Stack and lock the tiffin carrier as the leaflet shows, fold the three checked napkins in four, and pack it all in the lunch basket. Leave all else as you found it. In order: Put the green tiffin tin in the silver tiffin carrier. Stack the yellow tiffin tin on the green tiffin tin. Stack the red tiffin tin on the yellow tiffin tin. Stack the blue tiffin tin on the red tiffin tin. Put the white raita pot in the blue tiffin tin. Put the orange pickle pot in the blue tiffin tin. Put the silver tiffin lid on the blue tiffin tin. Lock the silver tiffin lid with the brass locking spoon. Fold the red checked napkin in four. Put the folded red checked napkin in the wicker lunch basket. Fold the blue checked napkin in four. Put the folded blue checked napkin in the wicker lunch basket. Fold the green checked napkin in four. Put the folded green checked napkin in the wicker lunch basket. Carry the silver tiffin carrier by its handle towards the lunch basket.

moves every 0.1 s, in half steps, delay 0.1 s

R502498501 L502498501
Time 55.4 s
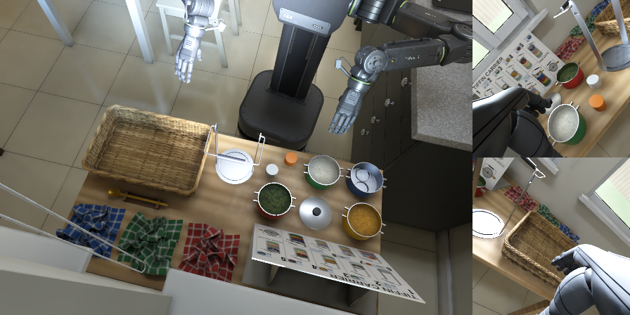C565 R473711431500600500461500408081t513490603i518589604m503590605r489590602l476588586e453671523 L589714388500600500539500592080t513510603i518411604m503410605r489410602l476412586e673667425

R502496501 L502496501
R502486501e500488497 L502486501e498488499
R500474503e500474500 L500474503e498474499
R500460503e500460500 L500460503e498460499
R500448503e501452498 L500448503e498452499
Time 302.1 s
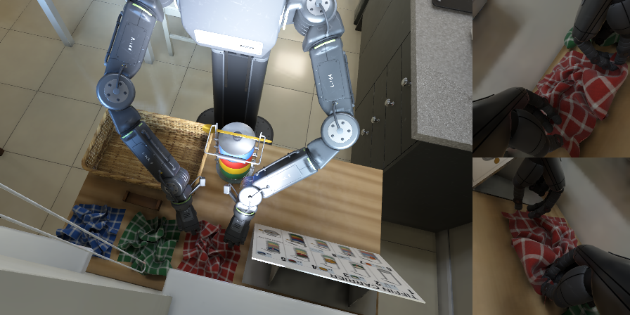C565 R475762311500600500533500406000t516540602i520549606m505543603r492536547l482535543e428674379 L508758301507599491546505588015t511474604i522446605m504447605r492466554l482467549e574675354

L500494506498500506500t501502500i499499500m501498500
L500494506498500506500t501507500i499493500m500493500
Rt498504499m500499500 L502494504498500506500i499495500
hold
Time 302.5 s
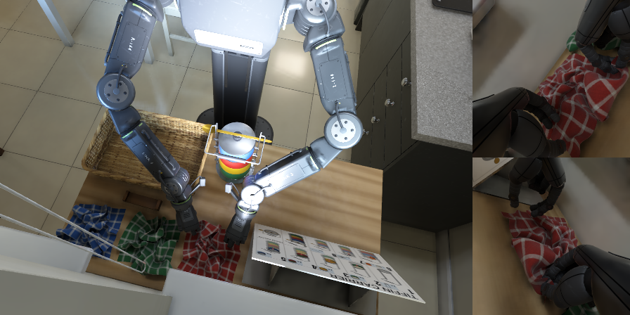C565 R475762311500600500533500406000t516539602i520550606m505543603r492536547l482535543e428674379 L508757301503599489546508588025t512479605i521441605m505442605r492466556l482467549e576676355

Lt501501500i499499500
Lt501500500
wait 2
L500504503501510498500i500501500m500501500
L499510504503520497500t500499500i500502500l501501501
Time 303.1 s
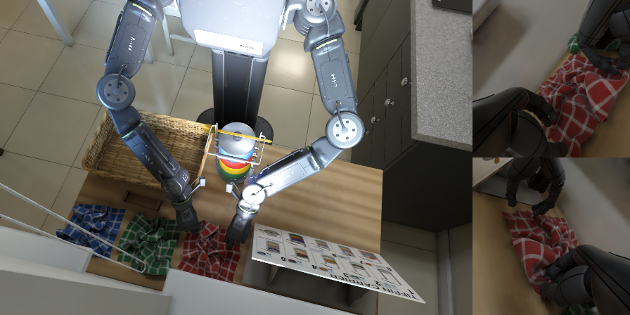C565 R475762311500600500533500406000t516540602i520550606m505543604r492536547l482535543e428674379 L508757301502599489546509588030t513482605i520439605m505439605r492466556l482467549e577676355

L499514504503526497500t500495499m500502499r500500499l501500500
L499516504503528497500t500498500m500502500r500501500l501500500
L499516504504530498500t500496500i500501500m500502500
L499516504504528498500t500501500m500500501
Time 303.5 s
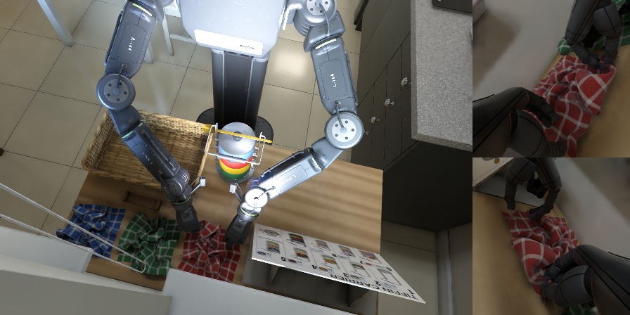C565 R475762311500600500533500406000t516540602i520550606m505543604r492536547l482535543e428674379 L508759302502600490558507582025t513479604i520441605m505441605r492466555l482467550e576675355

L500512503503520497500
L500506503t500502500
L500504503
L500506503
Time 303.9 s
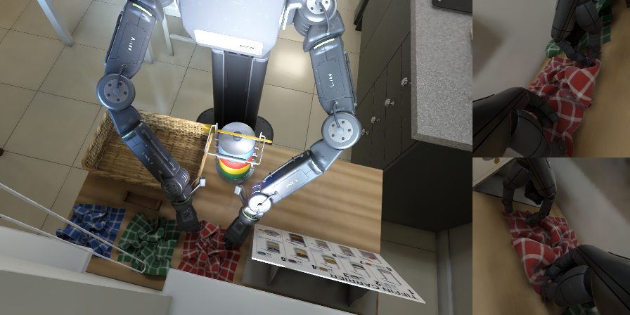C565 R475762311500600500533500406000t516540602i520550606m505543604r492536547l482535543e428674379 L508762302503600492568504573026t513480604i520442605m505441606r492467556l483467550e574673353

L500508503
L500508503
L500506503
L500504503
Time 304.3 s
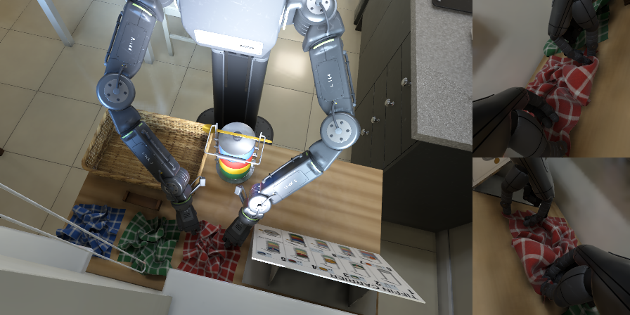C565 R475762311500600500533500406000t516540602i520550606m505543604r492536547l482535543e428674379 L508763302503600492568504573026t513480604i520442605m505441606r492467556l483467550e573674353

hold
L500502503
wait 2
Lt501499500m500502499
Lt501493499i500503500m500504499r500499499
Lt501488498i500505499m500506498r500500497l500500498
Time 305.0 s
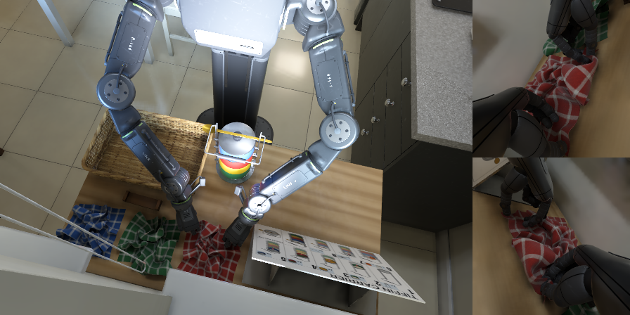C565 R475762311500600500533500406000t516540602i520550606m505543604r492536547l482535543e428674379 L508763302503600492568504573025t512479604i520442605m505442605r492467556l483467550e573674354

Lt501487497i499506499m500506498
Lt501493498m500504499l500500498
Lt501494498i500504499m500504499r500500498l500500498
Lr500500498
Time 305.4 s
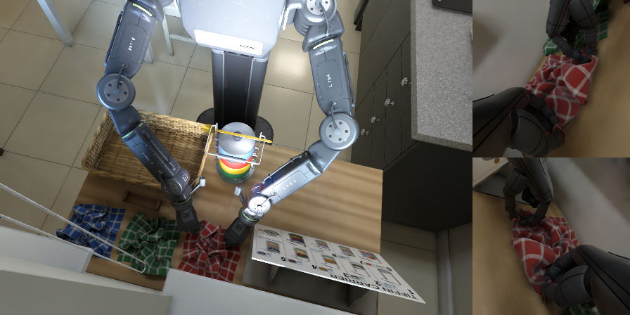C565 R475762311500600500533500406000t516540602i520550606m505543604r492536547l482535543e428674379 L508764302503600492568504573005t514467601i519448604m505449603r492467553l482467547e573674354

Lt500498500r500500498l501500498
Lt500498500i500502500m500502500r500500498
Lt500498500m500502500r500500498l500499498
Lt500497500i500503500m500503500r500500498l500500498
Lm500503500r500499498l500500498
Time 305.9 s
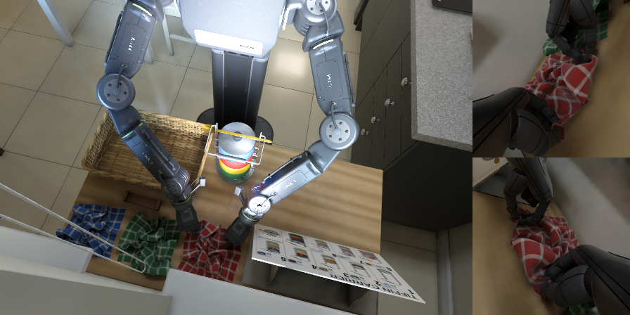C565 R475762311500600500533500406000t516540602i520550606m505543604r492536547l482535543e428674379 L508764302503600492568504573000t514464601i519451604m505452603r492467550l483467545e573675354

Lt500497499i499503499l500499499
Lt500496498i499504499m500504499
Lr500499499
hold
Lt500495499
Lr499499499
hold
Lt500494498i500504499m500504499
Lr500499500
hold
Lt500493498i499505499
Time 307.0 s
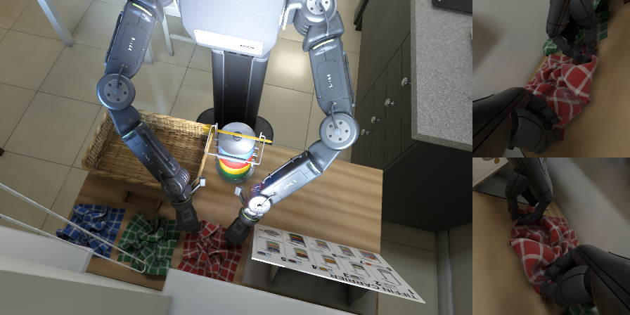C565 R475762311500600500533500406000t516540602i520550606m505543604r492536547l482535543e428674379 L508764302503600492568504573000t514464602i520453604m505454604r491464547l482465543e573674354

hold
R500496503t498505498i498491497m500498499 L500496503m499504498
R500490503 L500492503m499505498
R500482503 L497484503
R499474504 L497474503e502480491
R499468504502502501500 L497468503e505474491
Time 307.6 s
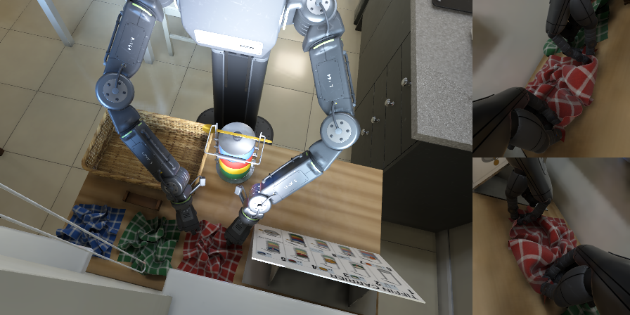C565 R475761311500600500533500406000t516540602i520550606m505543604r492536547l482535543e427673379 L508763302503600492568504573000t513464603i520453605m505454605r492464547l482465543e574674354

R496464505 L497466503502500501500e506474492
R493458505 L499458504e508472491
R489448507 L500450506503500503500e513462490
R485440508 L500438506
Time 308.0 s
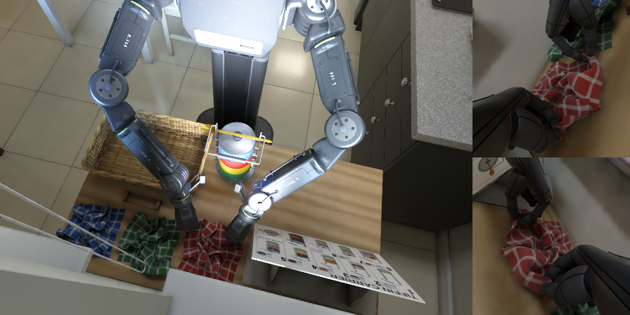C565 R475755311499600500532500405000t516540602i520550606m505543604r492536547l482535543e424669378 L508757302502600492568504573000t513464603i520453605m505454605r492464547l482465543e576669352

R481434510501502498500 L502434507504500501500
R481434510 L502430507504500501500
R482434509500502500500 L502430507507500501500
R482434509500502500500e472452505 L502430507
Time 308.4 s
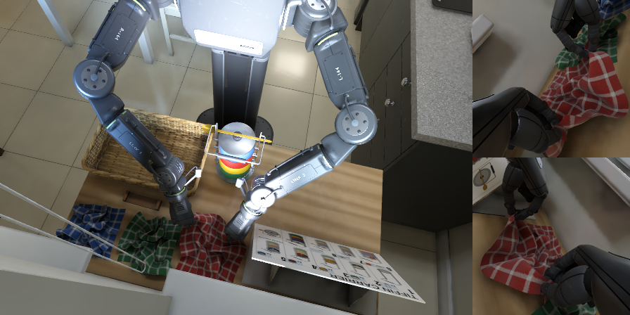C565 R472745312500600500532500405000t516540602i520550606m505543604r492536547l482535543e418661379 L508746303501600494568504573000t513464603i520453605m505454605r492464547l482465543e579661351

R481434510e475452505 L502430507506500502500
R481434510500502500500e476454506 L502430507506500502500
R479434509e474454509 L502430507
R484440507500502500500e478456510 L502436507504500501500e510450498
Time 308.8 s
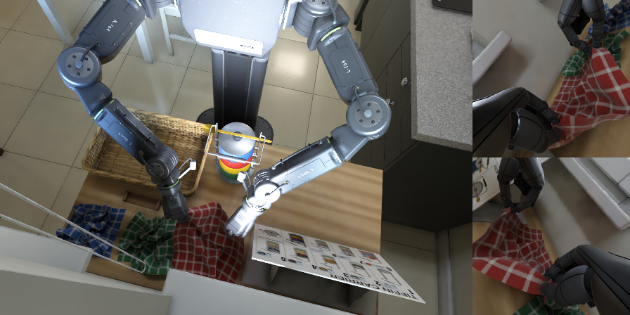C565 R468732314500600500530500405000t516540602i520550606m505543604r492536547l482535543e411651381 L508733304500600498568502574000t513464603i520453605m505454605r492464547l482465543e583650350

R486452507 L502448507504500501500
R490466505 L502462504
hold
R497492503
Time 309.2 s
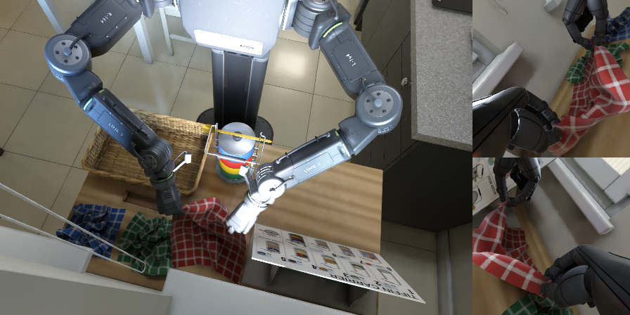C565 R466725314500600500530500405000t516540602i520550606m505543604r492536547l482535543e409647382 L509725305499600500568501574000t513464603i520453605m505454605r492464547l482465543e585645351

hold
hold
hold
hold
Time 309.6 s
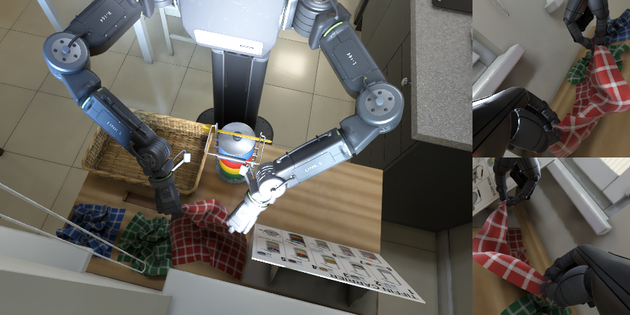C565 R466724314500600500530500404000t516540602i520550606m505543604r492536547l482535543e408646382 L509724305499600500568500574000t513464603i520453605m505454605r492464547l482465543e585644351

hold
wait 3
R500494503 L499494504
R500484503e503486500 L499484504e495482496
R500466503e504468498 L500466503e495466496
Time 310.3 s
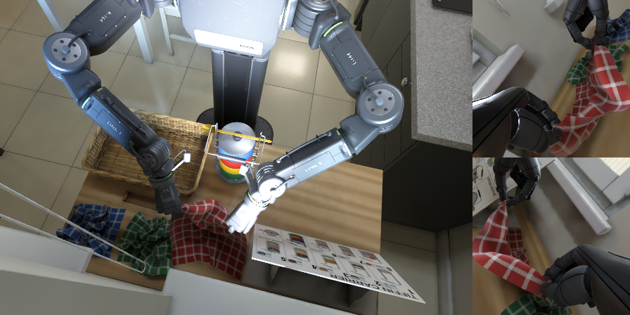C565 R466723314500600500530500404000t516540602i520550606m505543604r492536547l482535543e408646382 L509723305499600500568500574000t513464603i520453605m505454605r492464547l482465543e585644351

R500450503e504452498 L500448503e494450498
R500436503e503440500 L500436503e495440496
R500428503e501436498 L500428503e498436499
R500430503e501438498 L500432503e498438499
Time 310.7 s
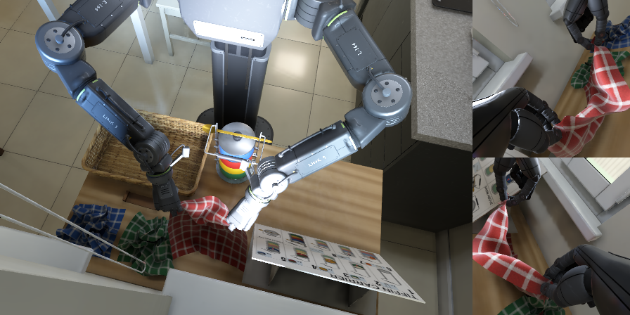C565 R466714314500600500530500404000t516540602i520550606m505543604r492536547l482535543e408639382 L509714305499600500568500574000t513464603i520453605m505454605r492464547l482465543e585636351

R500440503e501444498 L500440503e497444497
R500448503e503452497 L499450502e495450496
R500456503e503458497 L499456502e495456496
R499460502e503462497 L500458503e495460496
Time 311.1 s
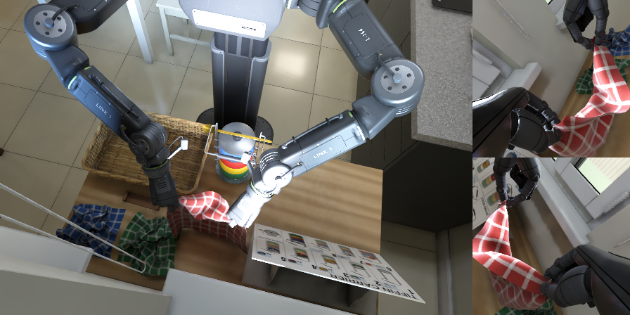C565 R466704314500600500530500404000t516540602i520550606m505543604r492536547l482535543e408629382 L509704305499600500568500574000t513464603i520453605m505454605r492464547l482465543e585626351

R499464502e504466498 L500464503e496466499
R500474503e505472497 L499474504e494474498
hold
L500496503
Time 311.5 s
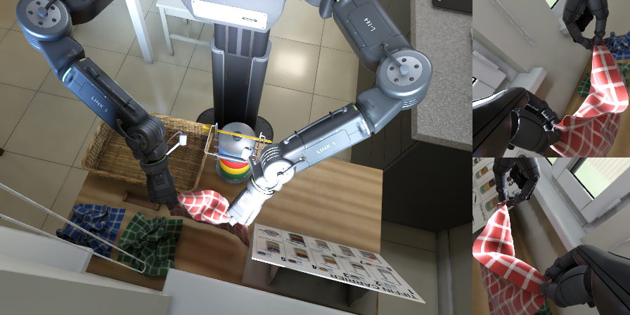C565 R466699314500600500530500405000t516540602i520550606m505543604r492536547l482535543e408622382 L509699305499600500568500574000t513464603i520453605m505454605r492464547l482465543e585620351

hold
hold
hold
hold
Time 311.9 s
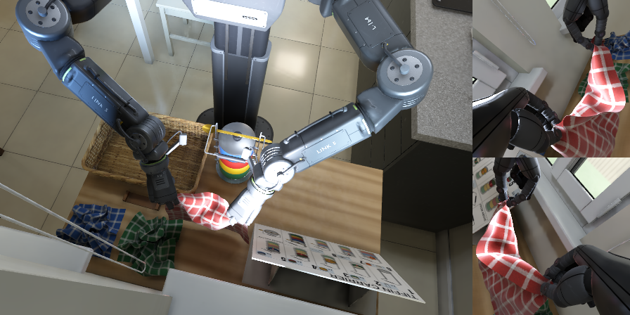C565 R466699314500600500530500405000t516540602i520550606m505543604r492536547l482535543e408621382 L509699305499600500568500574000t513464603i520453605m505454605r492464547l482465543e585619351

hold
hold
hold
hold
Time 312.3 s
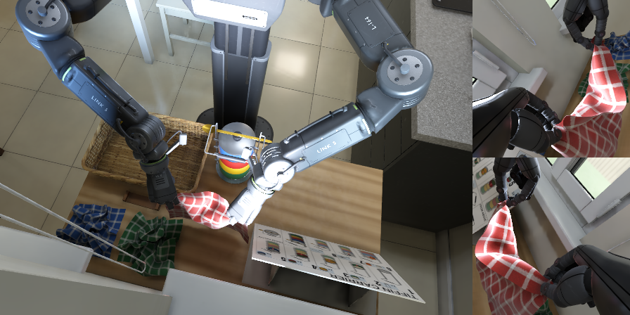C565 R466699314500600500530500404000t516540602i520550606m505543604r492536547l482535543e408621382 L509699305499600500568500574000t513464603i520453605m505454605r492464547l482465543e585619351

hold
hold
hold
hold
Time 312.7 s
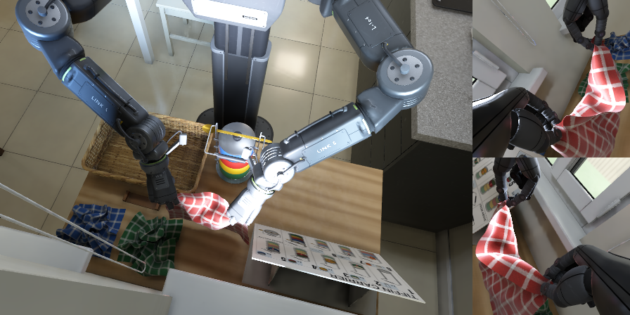C565 R466699314500600500530500404000t516540602i520550606m505543604r492536547l482535543e408621382 L509699305499600500568500574000t513464603i520453605m505454605r492464547l482465543e585619351

hold
hold
hold
hold
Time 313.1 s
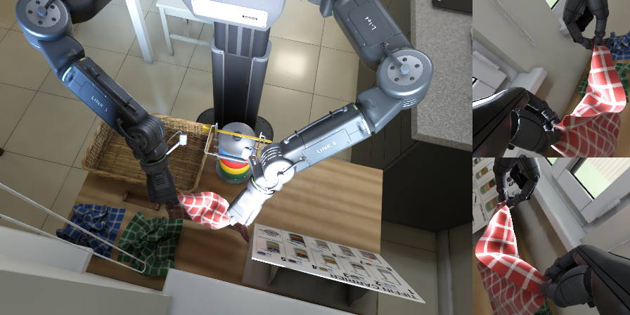C565 R466699314500600500530500404000t516540602i520550606m505543604r492536547l482535543e408621382 L509699305499600500568500574000t513464603i520453605m505454605r492464547l482465543e585619351

hold
hold
hold
hold
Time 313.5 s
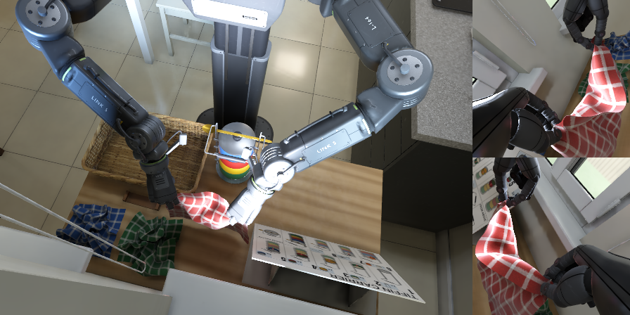C565 R466699314500600500530500404000t516540602i520550606m505543604r492536547l482535543e408621382 L509699305499600500568500574000t513464603i520453605m505454605r492464547l482465543e585619351

hold
hold
hold
hold
R499490507 L502488507
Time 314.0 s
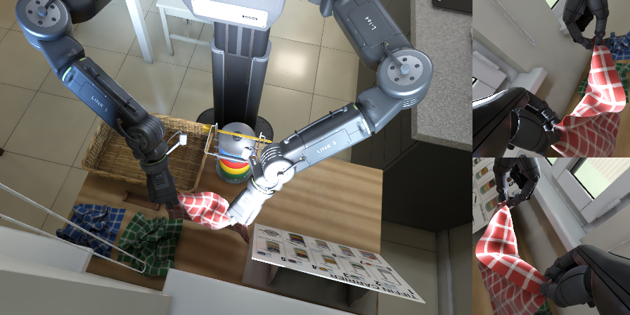C565 R466699314500600500530500404000t516540602i520550606m505543604r492536547l482535543e408621382 L509699305499600500568500574000t513464603i520453605m505454605r492464547l482465543e585619351

R498478512498500499500 L502476513499502502500
R499460520497498497500 L504460517
R498448524494498498500 L508450522496502502500
R498440527494498498500 L508442525496504502500
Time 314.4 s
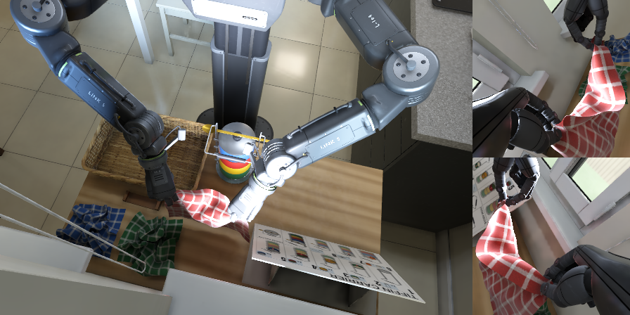C565 R466694316501600499530499405000t516540602i520550606m505543604r492536547l482535543e406620383 L509694306499600499568501573000t513464603i520453605m505454605r492464547l482465543e587618351

R498440527496498499500 L509440526495504503500
R501440527496496499500 L509440526
R505442528496496499500e482466519 L513442524497504503500
R512446526494496498500e488470514 L523446522496504505500e533472523
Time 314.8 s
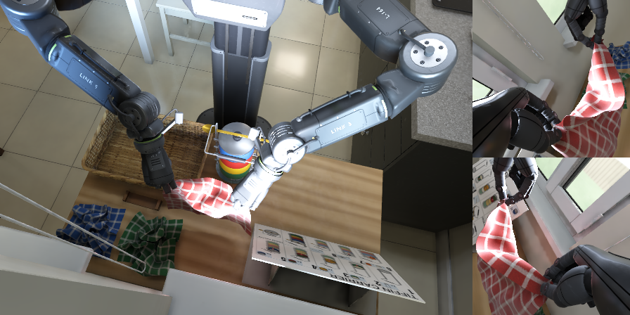C565 R466684320501600495532495405000t516540602i520550606m505543604r492536547l482535543e402615387 L511684310497600496569505572000t513464603i520453605m505454605r492464547l482465543e593613354

R519456524494496498500 L534452518496504505500
R526464519494496498500 L547462516496504505500
R530472515494496498500 L556472511496504505500
R532480511494496498500 L560480506496504505500
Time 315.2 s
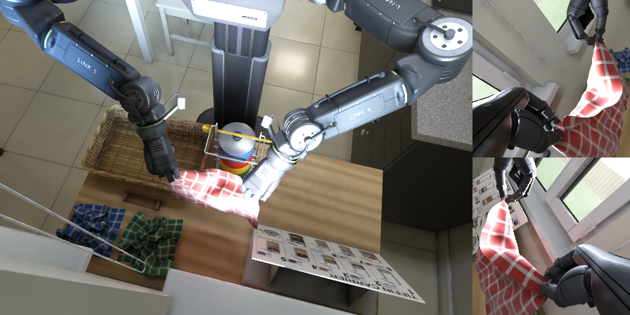C565 R469677324503600492534491406000t516540602i520550606m505543604r492536547l482535543e400611389 L517676313494600494571509570000t513464603i520453605m505454605r492464547l482465543e600609360

R533484510497496497500 L561484505497504503500
R535486511497496497500 L561484505497504503500
R533486510495496496500 L559486505497504503500
R528488510494496498500 L551488504497504503500
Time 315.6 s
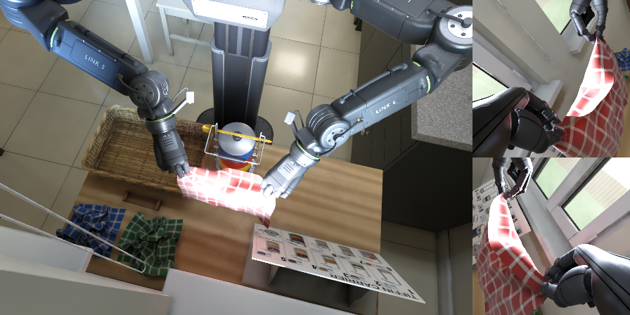C565 R476674325505599489536488407000t516540602i520550606m505543604r492536547l482535543e402611388 L529673313491599492573512568000t513464603i520453605m505454605r492464547l482465543e611610370

R522490508 L539490504e530516530
L523492504499502502500e516510519
R505496504e504494498 Le508506506
hold
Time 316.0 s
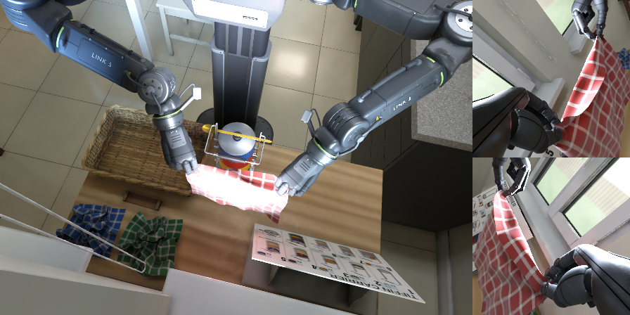C565 R479672326505599487537486408000t516540602i520550606m505543604r492536547l482535543e403611387 L535672314490599491573514567000t513464603i520453605m505454605r492464547l482465543e615611374

hold
hold
hold
hold
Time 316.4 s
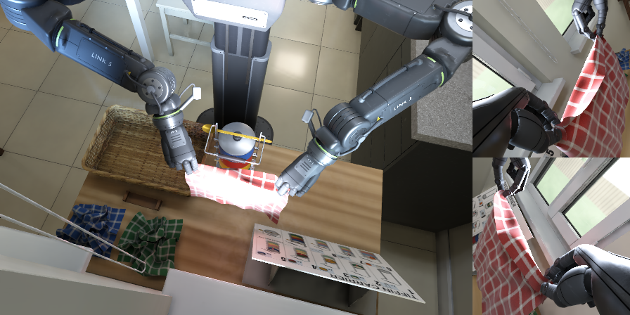C565 R479672326505599487537486408000t516540602i520550606m505543604r492536547l482535543e403610387 L535672314490599491573514566000t513464603i520453605m505454605r492464547l482465543e615611374

hold
hold
hold
hold
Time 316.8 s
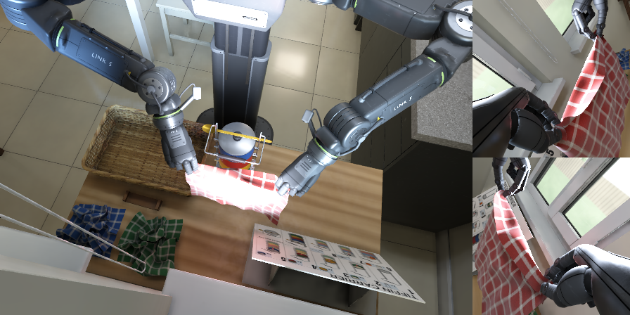C565 R479672326505599487537486408000t516540602i520550606m505543604r492536547l482535543e403610387 L535672314490599491573514566000t513464603i520453605m505454605r492464547l482465543e615611374

hold
hold
hold
hold
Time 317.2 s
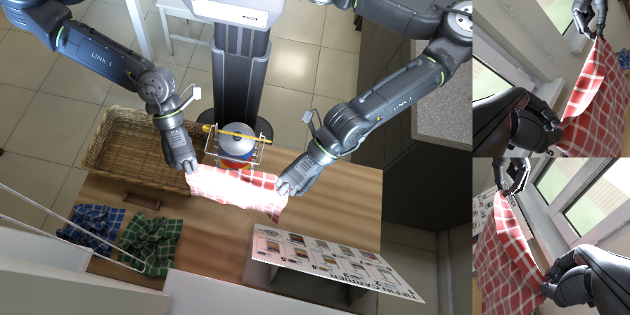C565 R479672326505599487537486408000t516540602i520550606m505543604r492536547l482535543e403610387 L535672314490599491573514566000t513464603i520453605m505454605r492464547l482465543e615611374

hold
B500502500
B499508500
B497517500
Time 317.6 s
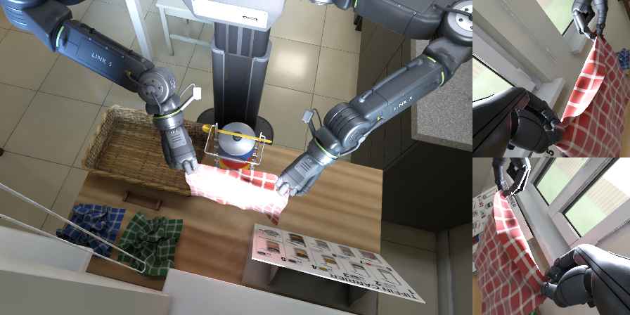C565 R479672326506599487537486408000t516540602i520550606m505543604r492536547l482535543e403610387 L535672314490599491573514566000t513464603i520453605m505454605r492464547l482465543e616611374

B495527500
B493536500
B491544500
B490550500
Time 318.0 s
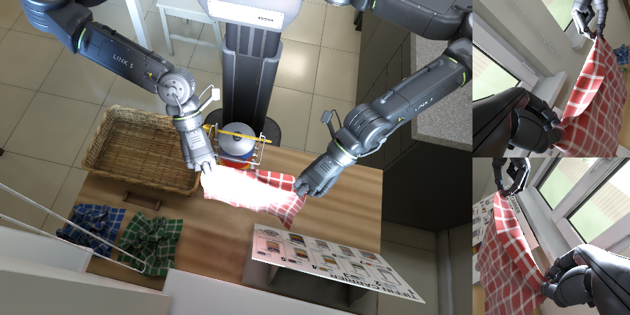C565 R492672326506599487537486408000t516540602i520550606m505543604r492536547l482535543e414610386 L548672313490599491573513566000t513464603i520453605m505454605r492464547l482465543e627612374

B490554500
B490557500
B489559500
B489560500
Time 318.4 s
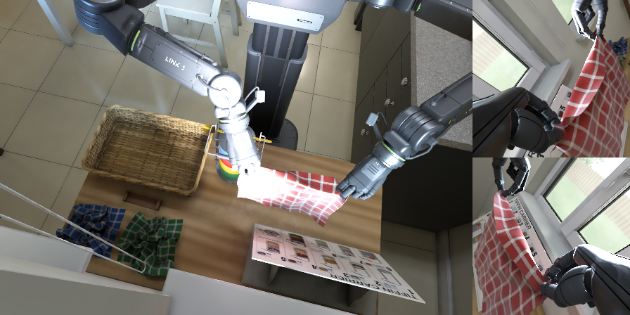C565 R517672325505599487537486408000t516540602i520550606m505543604r492536547l482535543e438610385 L573672312490599491573514566000t513464603i520453605m505454605r492464547l482465543e650611373

B489558500
B490554500
B491549500
B492544500
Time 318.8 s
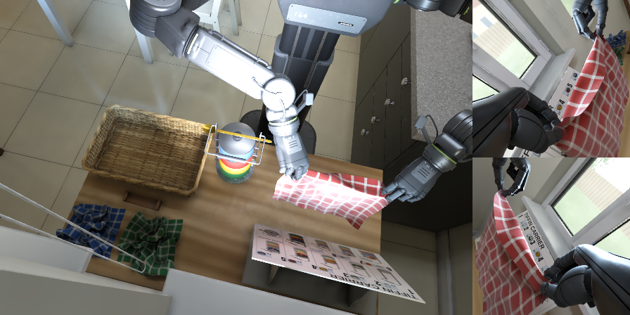C565 R543672324505599487537486408000t516540602i520550606m505543604r492536547l482535543e464610384 L599672311489599491573514566000t513464603i520453605m505454605r492464547l482465543e676611372

B493536500
B495527500
B497518500
B498508500
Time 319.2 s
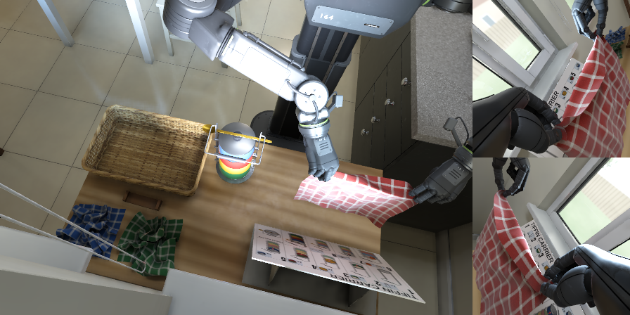C565 R557672323505599487537486408000t516540602i520550606m505543604r492536547l482535543e480610384 L613672311490599491573514566000t513464603i520453605m505454605r492464547l482465543e692611371

hold
hold
hold
L503500503
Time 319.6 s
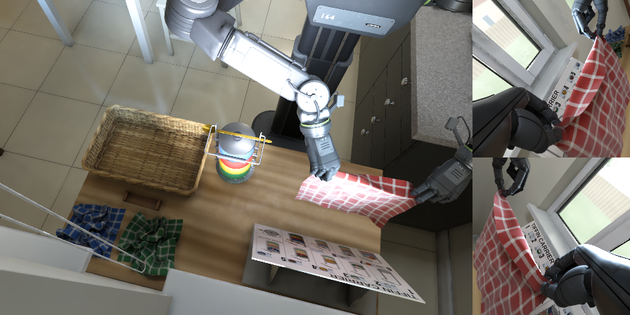C565 R557672323506599487537486408000t516540602i520550606m505543604r492536547l482535543e482610384 L613672311490599491574513566000t513464603i520453605m505454605r492464547l482465543e694611371

hold
hold
hold
hold
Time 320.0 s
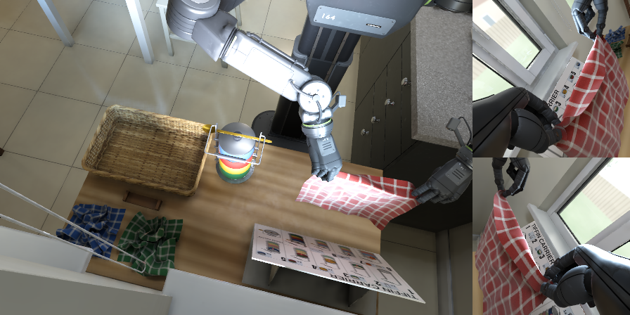C565 R558672323505599487537486408000t516540602i520550606m505543604r492536547l482535543e482610384 L614672311490599491573514567000t513464603i520453605m505454605r492464547l482465543e694611371

hold
hold
hold
hold
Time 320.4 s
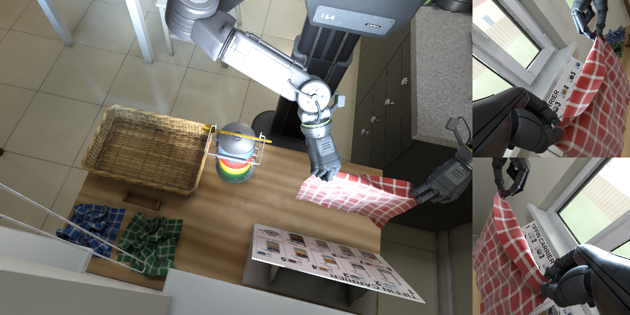C565 R558672323505599487537486408000t516540602i520550606m505543604r492536547l482535543e482610384 L613672311490599491573514566000t513464603i520453605m505454605r492464547l482465543e694611371

hold
hold
hold
hold
R504506514502502501500 L504506514501500498500
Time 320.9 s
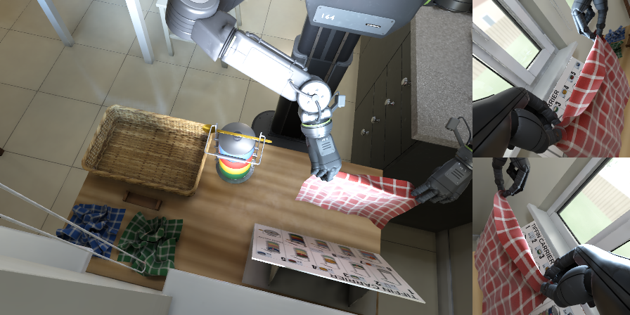C565 R558672323505599487537486408000t516540602i520550606m505543604r492536547l482535543e482610384 L613672311490599491573514566000t513464603i520453605m505454605r492464547l482465543e694611371

R509514526503504500500 L509514526503502497500
R517524545504506501500 L518524544504504495500
R522532558506508502500 L523532556505506494500
R524538565507510504500 L525536566505506494500
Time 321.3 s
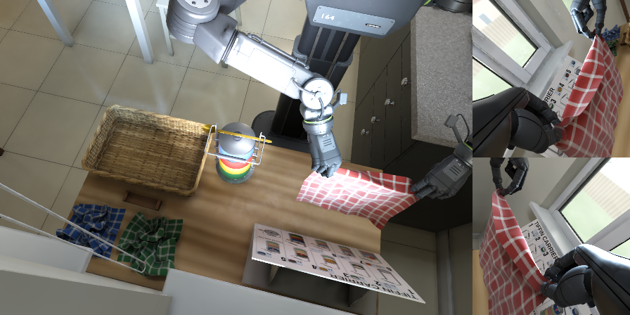C565 R560675328505599489535488407000t516540602i520550606m505543604r492536547l482535543e482612383 L616675315491599493575511566000t513464603i520453605m505454605r492464547l482465543e696613373

R524540568510512503500e520522483 L527540567506506492500
R524540568510512503500e524522481 L527540567506506492500
R526540569509512502500e522524480 L527540567506506492500
R526540569509512502500 L527540567506506492500
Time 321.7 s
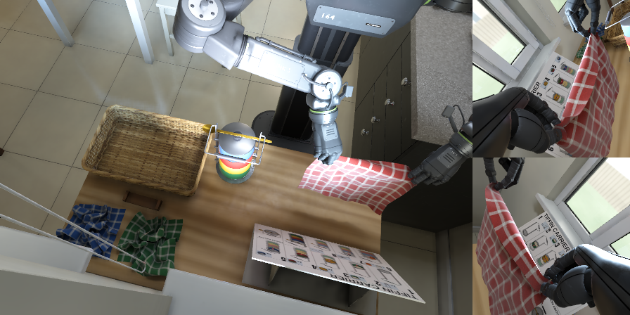C565 R565683341502600495527494404000t516540602i520550606m505543604r492536547l482535543e486617380 L621683328496600497578505563000t513464603i520453605m505454605r492464547l482465543e702617381

R523540569509510502500 L526538569506506492500
R520536564507508504500 L521536565505504494500
R516532558506506502500e527518484 L516532558504502495500
R514528551e525500482 L514528551503502497500
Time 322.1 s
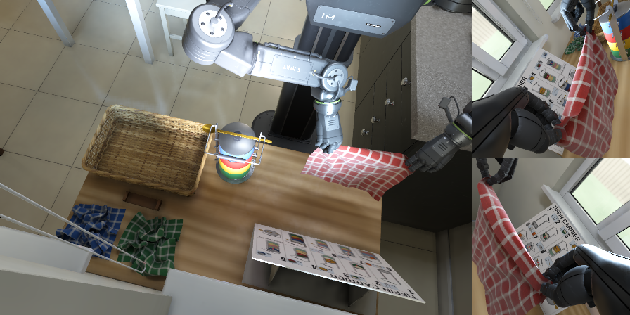C565 R568689351500600499523499403000t516540602i520550606m505543604r492536547l482535543e489622378 L625689338499600499579501561000t513464603i520453605m505454605r492464547l482465543e704619387

R511524546e524504487 L512524544
R511522543e514522493 L511522543
R508522543 L509520542
R508522543 L508520543
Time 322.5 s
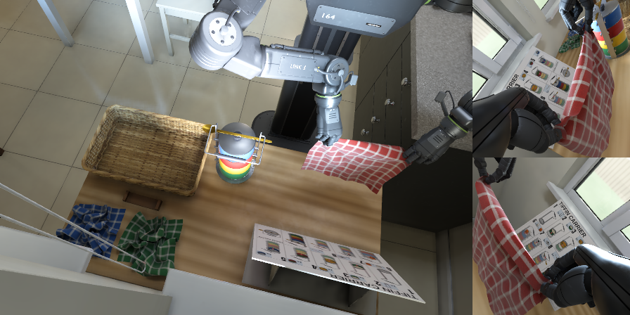C565 R571694358500600500521500402000t516540602i520550606m505543604r492536547l482535543e493624375 L628694346500600500580500560000t513464603i520453605m505454605r492464547l482465543e706621392

R506520542 L506520542
R506518536 L506518536
R504514527 L504514527
R501512511 L500510513
